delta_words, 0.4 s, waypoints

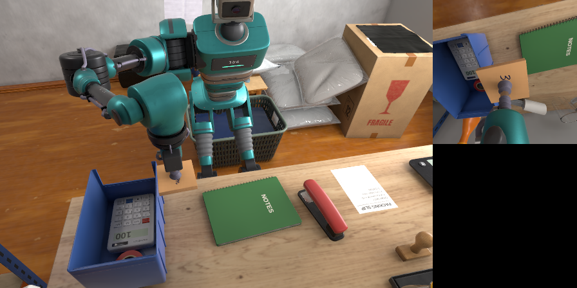R -92 414 362, 0 100 -2, 97 0 23, 0. Camera 574, -1 67 74, 100 2 0

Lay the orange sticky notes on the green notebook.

R right 92 down 58 away 9 tipaway 1 ccw 2
